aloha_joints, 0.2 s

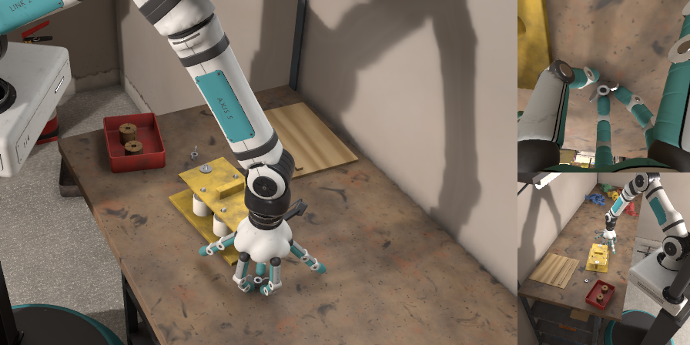R joints 10 49 101 0 30 84, 582 -91 15, 0 0 -100, -6 -100 0, 30, tips 0 -23 146, 111 -36 131, 14 19 147, -14 19 146, -111 -36 131. Torso joints 749. Base. Camera 583 -946 948, -2 78 -62, 100 7 7
[0.173, 0.858, 1.760, -0.002, 0.525, 1.460, 0.19, 0.000, -0.023, 0.146, 0.111, -0.036, 0.131, 0.014, 0.019, 0.147, -0.014, 0.019, 0.146, -0.111, -0.036, 0.131, 0.749, 0.000, 0.000, 0.000]

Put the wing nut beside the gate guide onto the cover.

[0.173, 0.859, 1.759, -0.001, 0.526, 1.460, 0.13, 0.000, -0.018, 0.146, 0.112, -0.037, 0.130, 0.011, 0.015, 0.147, -0.011, 0.015, 0.146, -0.114, -0.037, 0.128, 0.749, 0.000, 0.000, 0.000]
